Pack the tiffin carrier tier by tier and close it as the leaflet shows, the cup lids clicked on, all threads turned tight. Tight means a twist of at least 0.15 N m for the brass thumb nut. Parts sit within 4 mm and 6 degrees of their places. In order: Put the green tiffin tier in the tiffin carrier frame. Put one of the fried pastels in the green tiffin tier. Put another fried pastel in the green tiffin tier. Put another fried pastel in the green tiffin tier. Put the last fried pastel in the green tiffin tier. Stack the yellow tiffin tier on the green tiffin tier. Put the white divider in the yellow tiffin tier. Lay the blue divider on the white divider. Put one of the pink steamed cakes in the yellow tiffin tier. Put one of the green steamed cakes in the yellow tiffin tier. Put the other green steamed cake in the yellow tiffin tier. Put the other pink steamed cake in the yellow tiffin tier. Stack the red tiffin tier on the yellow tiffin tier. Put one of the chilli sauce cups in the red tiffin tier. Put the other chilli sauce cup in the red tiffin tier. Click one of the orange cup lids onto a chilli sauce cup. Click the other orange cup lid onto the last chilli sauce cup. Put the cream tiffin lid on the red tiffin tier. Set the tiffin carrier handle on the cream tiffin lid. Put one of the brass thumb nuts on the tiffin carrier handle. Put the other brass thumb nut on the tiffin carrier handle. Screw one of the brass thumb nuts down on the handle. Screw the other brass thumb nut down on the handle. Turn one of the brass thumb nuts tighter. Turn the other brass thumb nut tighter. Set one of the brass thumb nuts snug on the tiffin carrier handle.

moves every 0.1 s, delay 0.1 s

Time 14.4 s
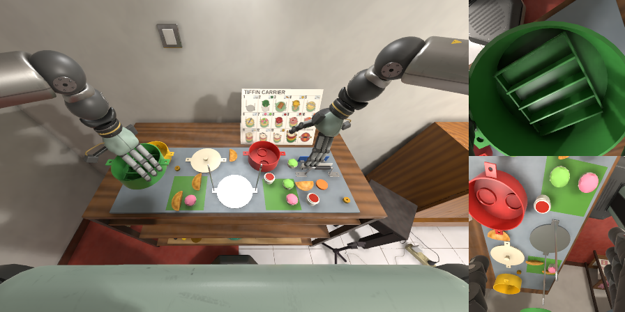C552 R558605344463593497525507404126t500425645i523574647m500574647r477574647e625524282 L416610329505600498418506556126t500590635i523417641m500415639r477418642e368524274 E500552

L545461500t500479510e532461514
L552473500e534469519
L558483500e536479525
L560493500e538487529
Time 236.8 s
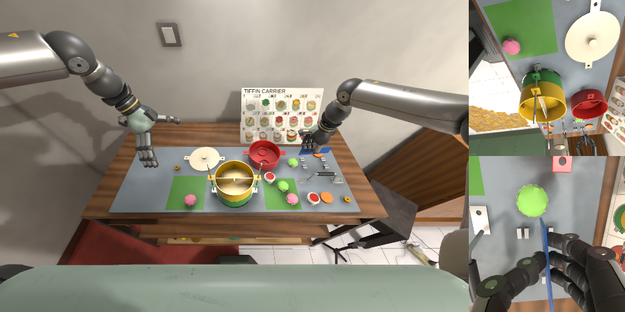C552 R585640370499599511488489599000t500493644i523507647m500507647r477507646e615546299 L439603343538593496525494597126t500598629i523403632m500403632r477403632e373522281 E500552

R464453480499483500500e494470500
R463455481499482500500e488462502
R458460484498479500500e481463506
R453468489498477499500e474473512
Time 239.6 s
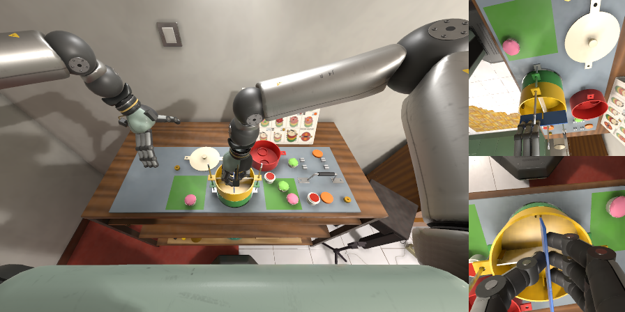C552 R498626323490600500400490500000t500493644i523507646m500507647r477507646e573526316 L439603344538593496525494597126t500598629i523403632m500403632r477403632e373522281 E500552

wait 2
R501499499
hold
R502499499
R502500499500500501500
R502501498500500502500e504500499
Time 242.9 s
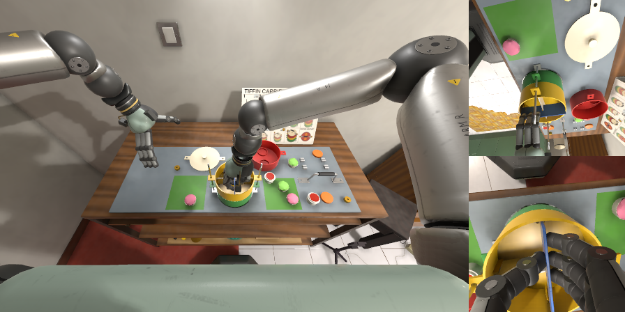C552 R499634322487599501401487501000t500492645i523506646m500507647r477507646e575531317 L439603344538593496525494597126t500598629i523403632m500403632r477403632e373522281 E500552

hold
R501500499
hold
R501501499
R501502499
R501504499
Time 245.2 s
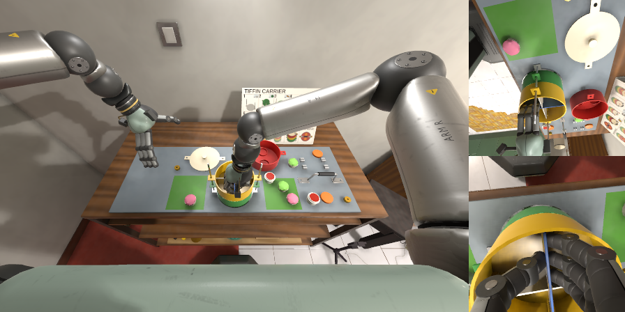C552 R499642322487599502401487501000t500492645i523506646m500507647r477507646e574537319 L439603344538593496525494597126t500598629i523403632m500403632r477403632e373522281 E500552

hold
Rt500523487i500486493m500485493r500486493
Rt500510495i500494497m500493497r500494497
Rt500499500i500501500m500500501r500501500
Rm500501500
Rr500501500
Rt500500499i500501500m500501499
Rt500498500i500502500m500502500r500502500
Rt500495500i500505500m500506500r500505500
Rt500494500r500505500
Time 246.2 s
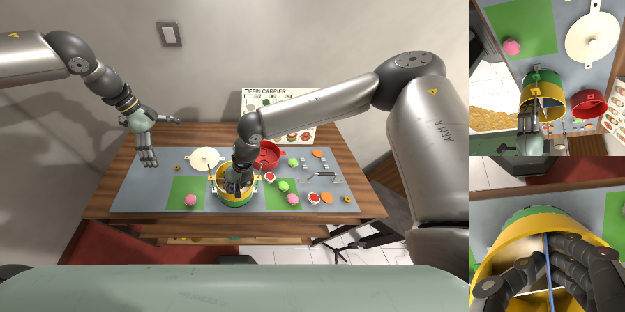C552 R499642322487599503401487501003t500489645i523509647m500510647r477510646e574537319 L439603344538593496525494597126t500598629i523403632m500403632r477403632e373522281 E500552

Rt500496500m500503499r500503500
hold
R501495499
R501490499
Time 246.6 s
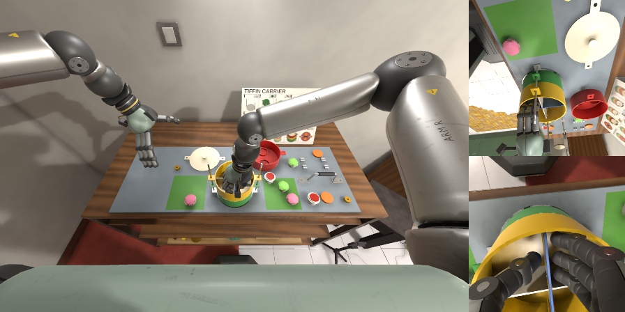C552 R499642322487599503401487500011t500485645i523513647m500513646r477514646e574537319 L439603344538593496525494597126t500598629i523403632m500403632r477403632e373522281 E500552

R501483499
R501478498
R501478499
R501483499
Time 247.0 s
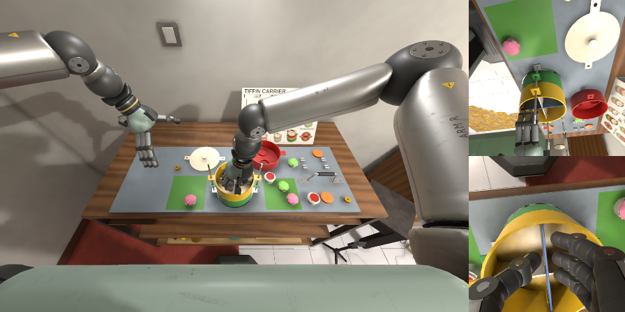C552 R499634322487599503401487501011t500485645i523513647m500513646r477514646e575533318 L439603344538593496525494597126t500598629i523403632m500403632r477403632e373522281 E500552

R501490499
hold
hold
hold
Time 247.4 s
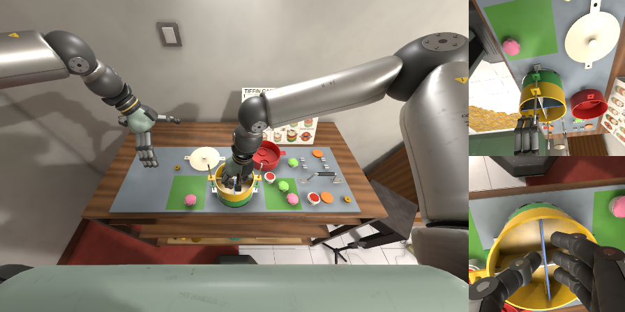C552 R499630322487599503401487501011t500485645i523513647m500513646r477514646e576530317 L439603344538593496525494597126t500598629i523403632m500403632r477403632e373522281 E500552

hold
hold
R501499498
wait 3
Lt500492506i500507506m500507506r500507506
Lt500461522i500532519m500532519r500531519
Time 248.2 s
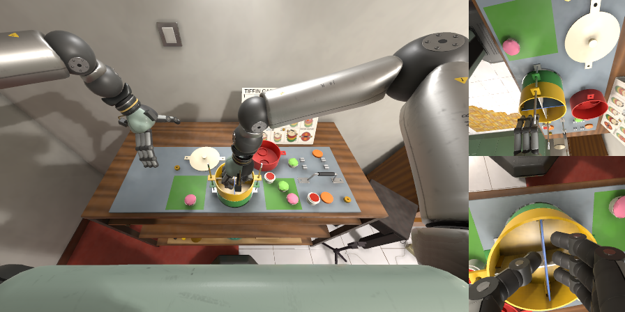C552 R499630322487599503401487501011t500485645i523513647m500513646r477514646e576530317 L439603344538593496525494597126t500598629i523403632m500403632r477403632e373522281 E500552

Lt500427526i500564524m500564524r500564524
Lt500400513i500573518m500573518r500573518
Lt500390483i500561506m500561506r500562507
Lt500421477
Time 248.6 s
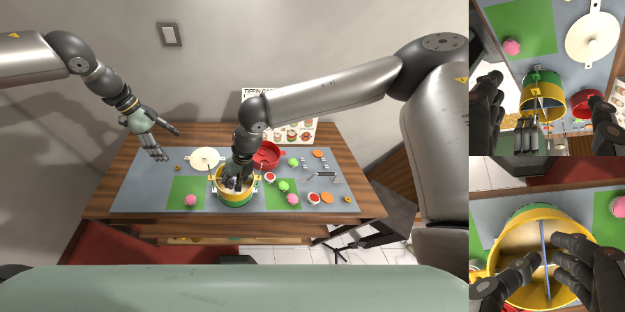C552 R499630322487599503401487501011t500485645i523513647m500513646r477514646e576530317 L439603344538593496525494597071t500543655i523455656m500455656r477454656e373522281 E500552

Lt500454478i500517498m500517498
hold
Lt500485491i500495500m500512499r500492500
Lt500507501i500490500
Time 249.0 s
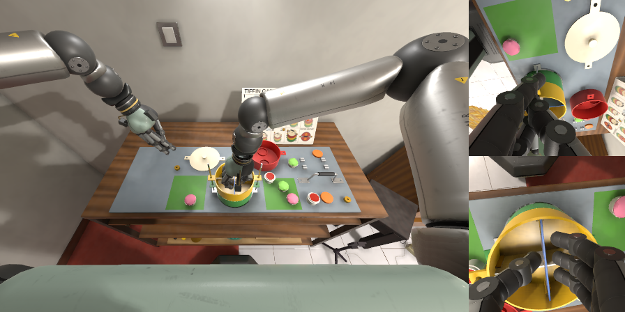C552 R499630322487599503401487501011t500485645i523513647m500513646r477514646e576530317 L439603344538593496525494597000t500483645i523490655m500473658r477490656e373522281 E500552

Lt500510503
Lt500512503i500482501r500485501
Lt500514503i500476501r500479501
Lt500515503i500476500m500507499r500479500
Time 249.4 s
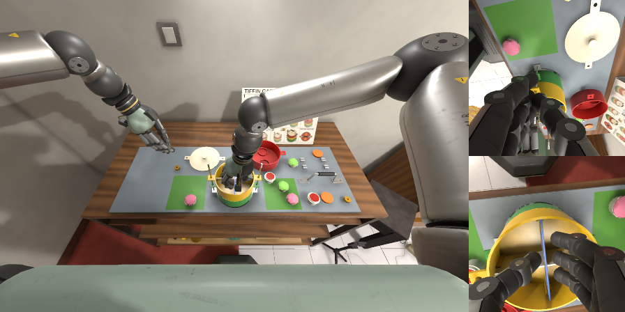C552 R499630322487599503401487501011t500485645i523513647m500513646r477514646e576530317 L439603344538593496525494597000t500493648i523479656m500479657r477479656e373522281 E500552

Lt500516502i500476499r500481499
Lt500516502i500479497r500482498
Lt500517501i500482496r500482497
Lt500517500i500486496r500483496
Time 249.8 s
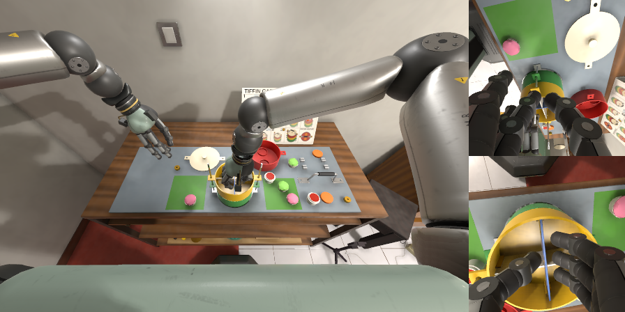C552 R499630322487599503401487501011t500485645i523513647m500513646r477514646e576530317 L439603344538593496525494597005t500509651i523449656m500486656r477455656e373522281 E500552

Lt500515498i500485495r500485496
Lt500518498i500484494r500485495
Lt500521497i500484493r500485494
Lt500524497i500485493r500486494
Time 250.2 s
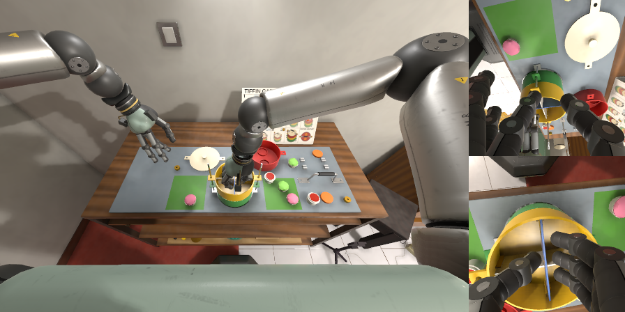C552 R499630322487599503401487501011t500485645i523513647m500513646r477514646e576530317 L439603344538593496525494597023t500527651i523432650m500486656r477436652e373522281 E500552

Lt500525496i500485492r500485493
Lt500521496i500486491r500484492
L502499499i500489493r500486491
Lr500489493
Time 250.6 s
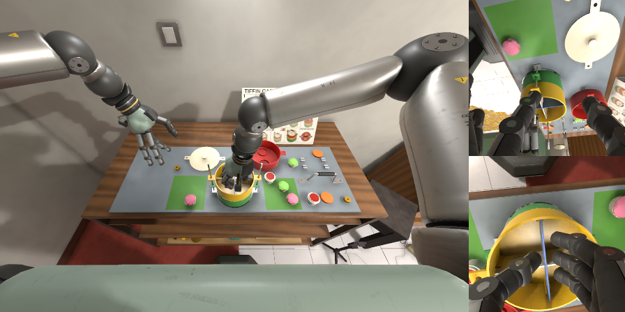C552 R499630322487599503401487501011t500485645i523513647m500513646r477514646e576530317 L439603344538593496525494597049t500553647i523414641m500486656r477418644e373522281 E500552

Li500497498r500494495
Lt500502499
hold
R502498499500499500500t500497500i500503500m500503500r500503500 L502500497500499501500
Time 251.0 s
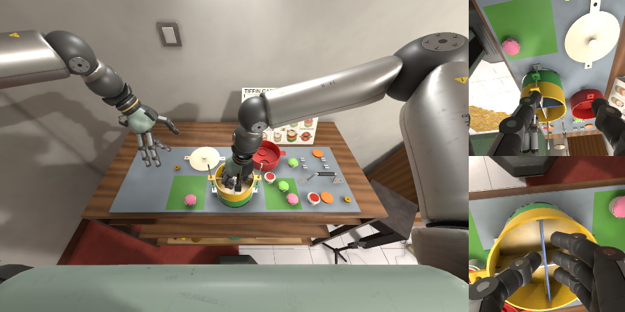C552 R499630322487599503401487501011t500485645i523513647m500513646r477514646e576530317 L439603344538593496525494597056t500560646i523408637m500486656r477408637e373522282 E500552

R504493500500497500500t500493500i500507500m500507500r500506500 L504504495499496502500
R509486501501493501500t500490500i500510500m500510500r500509500 L506511490498490503500
R516476504502487502500t500489500i500511500m500511500r500511500 L509521484496483505500
R522466506503482503500t500488500i500512500m500512500r500512500e529476483 L513530478494476507500
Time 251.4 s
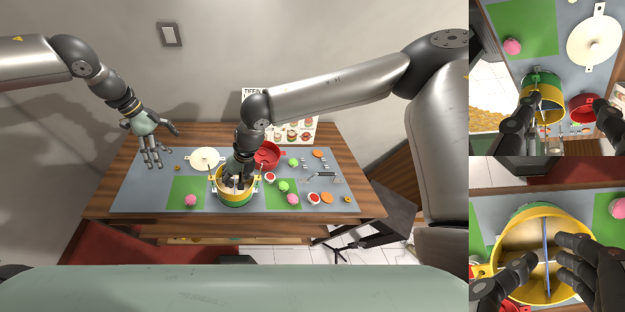C552 R501628322487599502401487495022t500480645i523519647m500519646r477519646e578528316 L440606342535593497518496598057t500561645i523408637m500486656r477408637e373523281 E500552

R527457508503478503500t500488500i500512500m500512500r500512500e534473478 L516537473494470509500
R531454510503475503500t500487500i500512500m500512500r500512500e536477475 L516541471494467510500
R534455511504472503500t500487500i500512500m500512500r500512500 L517543470495466510500
R535465511505471503500t500489500i500510500m500510500r500510500 L516542471496466510500
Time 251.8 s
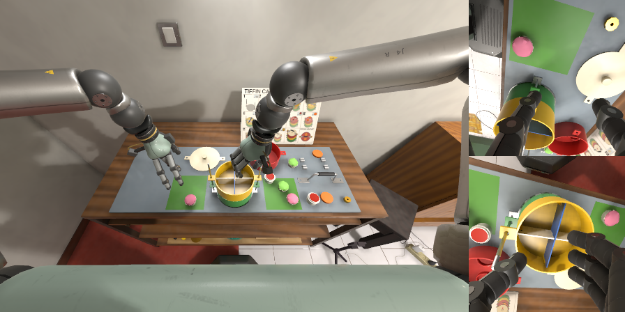C552 R511611327482598502408484464049t500467645i523533647m500533646r477533646e593518307 L446622332524597501475505597057t500561645i523408637m500486656r477408637e374528286 E500552

R537479512506469504500r500507500 L516543470497464509500e525513530
R539492513507468505500 L516541472499466508500
R539498513507467505500 L514536475500470508500
R539500512508467504500e524505481 L511528479500476506500
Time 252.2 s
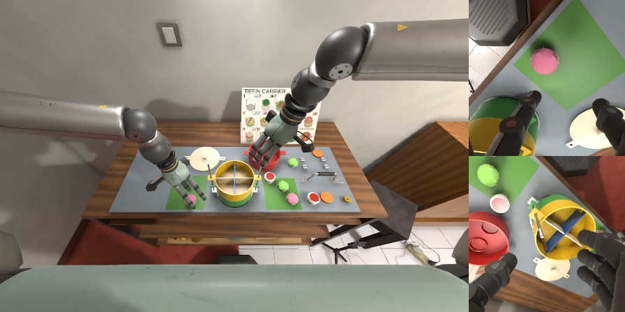C552 R527600332475597500435484426068t500457645i523542647m500542646r477542647e609516296 L452641320508600505431502572057t500561645i523408637m500486656r477408637e384534298 E500552

R539501513509467504500e521504481 L507519486500483504500
R537501512510468505500e519506482 L503511491500490502500
R537503512510468505500
R536503512510470505500
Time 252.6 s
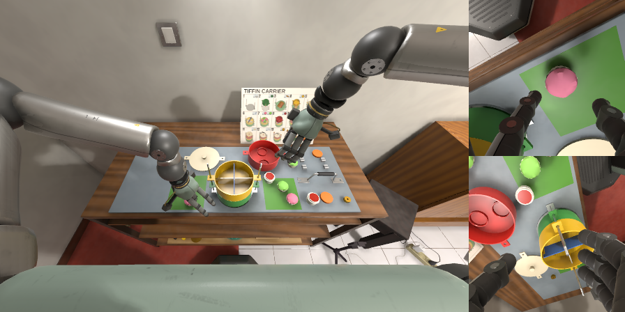C552 R543601338469595498478491403069t500456645i523542647m500542646r477543647e619519286 L455650313500600506414497551057t500561645i523408637m500486656r477408637e393539306 E500552

R532503510509474504500
R525503508508479503500
R516502505505485502500e503507500
R508500502503492501500e501507502
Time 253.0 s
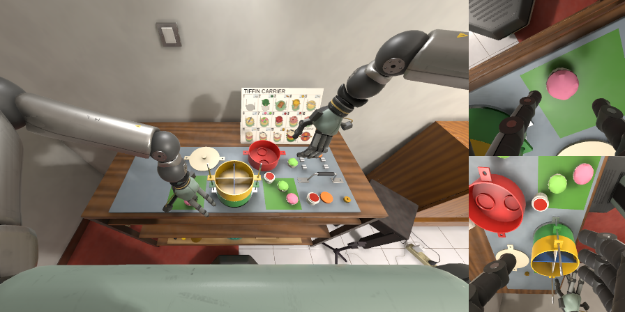C552 R557603343463593497517504402069t500456645i523542647m500542646r477543647e624522282 L455650313500600506414497550057t500561645i523408637m500486656r477408637e393540306 E500552

R502499500502497500500e500504502
hold
R499499499
hold
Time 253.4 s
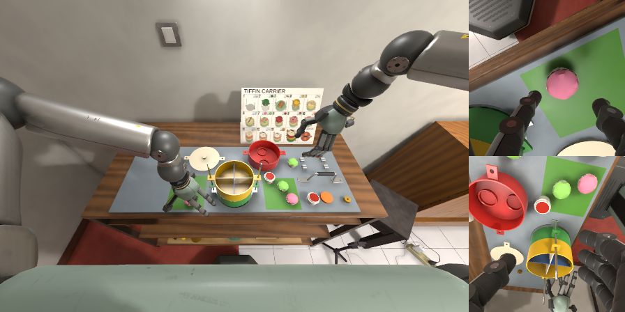C552 R560603344462593497525507403069t500456645i523542647m500542646r477543647e625524281 L455650313500600506414497550057t500561645i523408637m500486656r477408637e393540306 E500552

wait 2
R498499499 L498500499
hold
L499500499500499500500
hold
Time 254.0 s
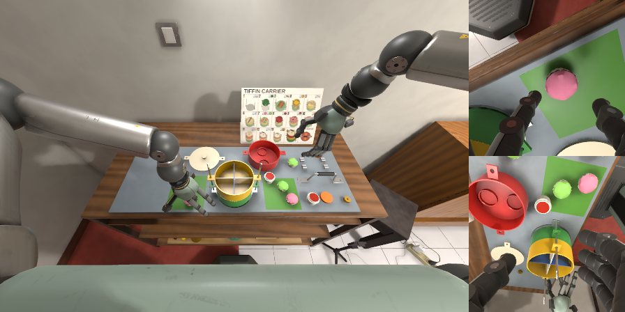C552 R559603344463593497525507403069t500456645i523542647m500542646r477543647e625524282 L455650313500600506414497550057t500561645i523408637m500486656r477408637e392540306 E500552

hold
L497506500t500502500
L495513500t500503500
L495521500501500500500
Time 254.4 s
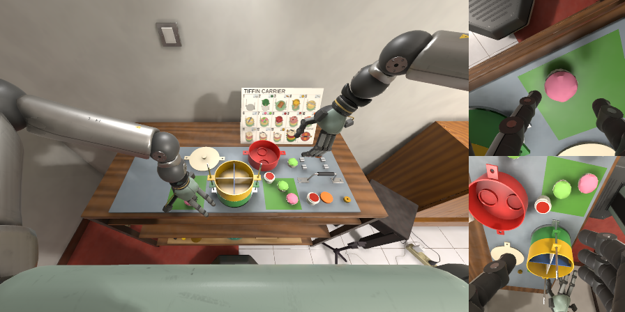C552 R559603344463593497525507403069t500456645i523542647m500542646r477543647e625524282 L454652314500600506413497550058t500561645i523408637m500486656r477408637e392541306 E500552

L497525500t500502500
L499522499
L499514499
L500506499
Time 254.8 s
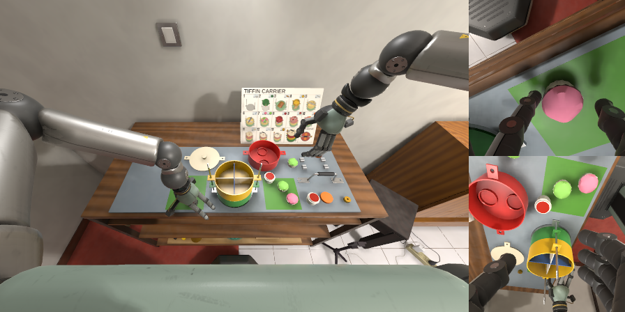C552 R559603344463593497525507403069t500456645i523542647m500542646r477543647e625524281 L453662314500600506413497550060t500564645i523408637m500486656r477408637e393547307 E500552

hold
hold
hold
Lt500493501
L499500499t500490502
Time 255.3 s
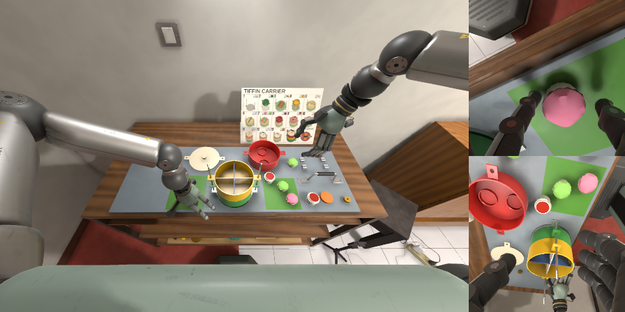C552 R559603344463593497525507403069t500456645i523542647m500542646r477543647e625524282 L453663314500600507413496550060t500564645i523408637m500486656r477408637e393549307 E500552

Lt500490502
Lt500490501
Lt500490501
Lt500491500
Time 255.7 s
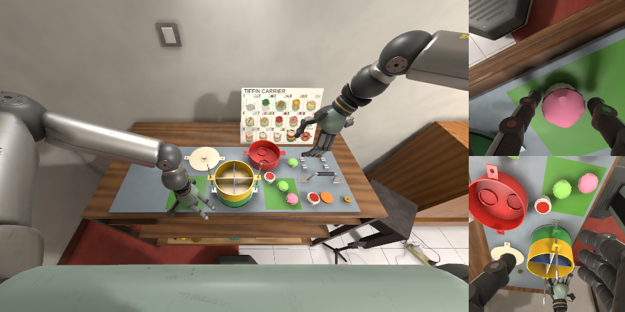C552 R559603344463593497525507403069t500456645i523542647m500542646r477543647e625524281 L453663314500600507413497550051t500554647i523408637m500486656r477408637e393549307 E500552

Lt500492500
Lt500493500
Lt500492500
Lt500491500
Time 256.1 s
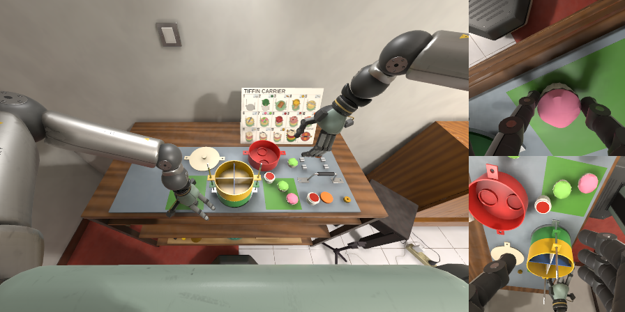C552 R559603344463593497525507403069t500456645i523542647m500542646r477543647e625524281 L453663314500600507413497550044t500546647i523408637m500485657r477408637e393549307 E500552

Lt500491499
Lt500492499
L500498499
L500493499t500495498
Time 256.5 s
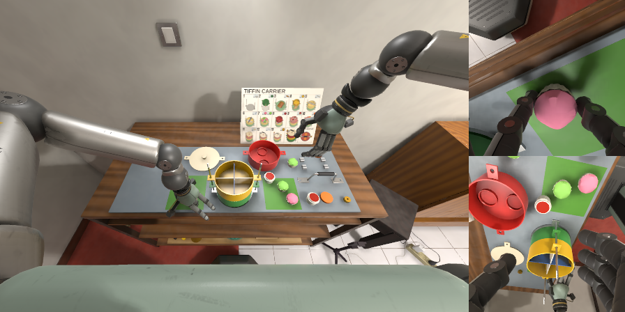C552 R559603344463593497525507403069t500456645i523542647m500542646r477543647e625524282 L453663314500600507413497550041t500541647i523408637m500482657r477408637e393549307 E500552

L500487499
L502476500500501500500
L504465501
L508454500500501500500
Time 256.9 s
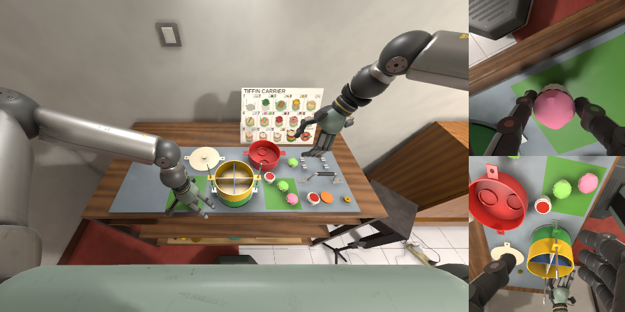C552 R559603344463593497525507403069t500456645i523542647m500542646r477543647e625524281 L454657314500600507414497550040t500539645i523408637m500481657r477408637e392545306 E500552

L510447500500502500500
L512442501500503500500
L512441502e506461492
L512443502499502501500e507462492
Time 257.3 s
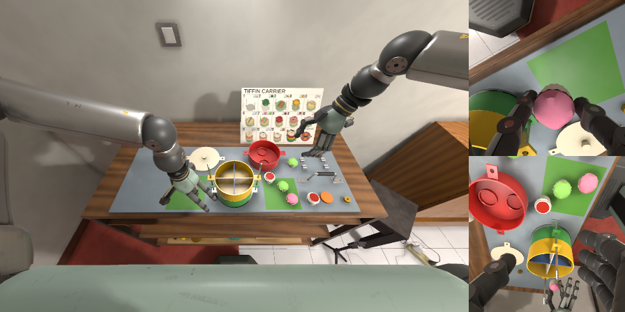C552 R559603344463593497525507403069t500456645i523542647m500542646r477543647e625524281 L458635314500600507415497553039t500538645i523408637m500481657r477408637e392532304 E500552

L514443501499503501500e510457489
L520448502500504500500e518455489
L529456504500506500500e525464495
L543473506500509500500e539479508
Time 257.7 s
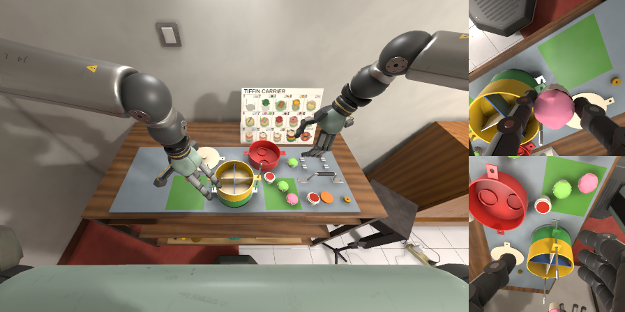C552 R559603344463593497525507403069t500456645i523542647m500542646r477543647e625524282 L465611316500600507417496556039t500538645i523408637m500482657r477408637e397513299 E500552

L553492508500511500500e550492519
L551512508499510500500e550505523
L541527506500508500500e543516523
L521539502500505499500e527523519
